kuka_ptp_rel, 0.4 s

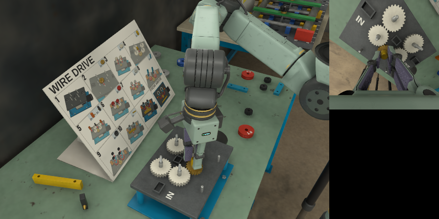R joints 15 109 -73 124 -65 92 68, 455 290 945, 0 0 -100, 69 -72 0, 17. Torso joints 613. Base. Camera 300 706 1467, 38 -66 -65, -87 -49 0

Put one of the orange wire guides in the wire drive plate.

PTP_REL {A1 -0.01, A2 -0.04, A3 -0.09, A4 -0.02, A5 -0.06, A6 -0.04, A7 -0.03}
GRIP(32.3)
